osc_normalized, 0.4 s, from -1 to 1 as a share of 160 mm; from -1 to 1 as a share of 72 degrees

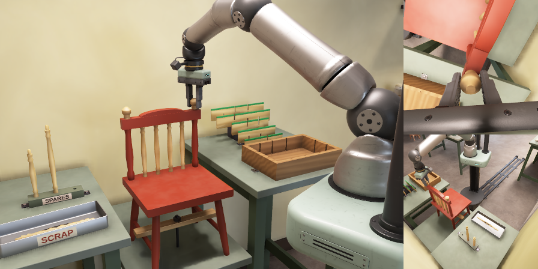R 685 -118 281, 0 0 -100, 100 10 0, 28. Base. Camera -215 820 585, 65 -70 -30, -74 -68 -1

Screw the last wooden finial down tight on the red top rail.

[0.000, 0.000, 0.000, 0.003, 0.002, -0.667, 1.00, 0.000, 0.000, 0.000]
